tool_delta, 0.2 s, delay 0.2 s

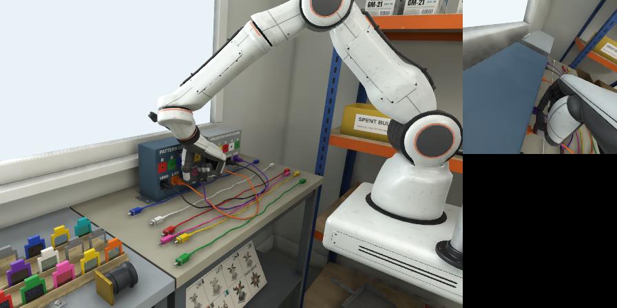R -89 385 900, -12 99 11, 68 0 73, 0, tips 23 55 154, 27 76 157, 9 62 98, -14 58 87, -31 57 79. Base. Camera 427, 2 30 95, 100 -6 0

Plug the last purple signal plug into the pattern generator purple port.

R507498501499500504500t503506498i501494497m500500498r500501498l501500498 B500500500
